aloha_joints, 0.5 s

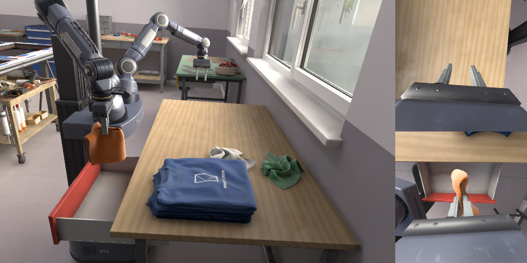R joints 11 -24 -44 128 -32 59 -45, 128 -437 997, 0 4 -100, 8 -100 -4, 9. L joints 23 32 -4 72 6 79 -119, 494 376 1016, -1 -42 -91, -100 2 0, 44. Torso joints 540. Base. Camera 425 -1348 1421, 4 91 -41, 100 -1 7
[0.406, 0.559, -0.068, 1.254, 0.112, 1.376, -2.083, 0.40, 0.191, -0.422, -0.771, 2.236, -0.552, 1.021, -0.785, 0.09, 0.540, 0.000, 0.000, 0.000]

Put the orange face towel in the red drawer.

[0.406, 0.559, -0.068, 1.255, 0.112, 1.375, -2.083, 0.40, 0.008, -0.199, -1.262, 2.248, -0.398, 0.737, -1.002, 0.05, 0.540, 0.000, 0.000, 0.000]
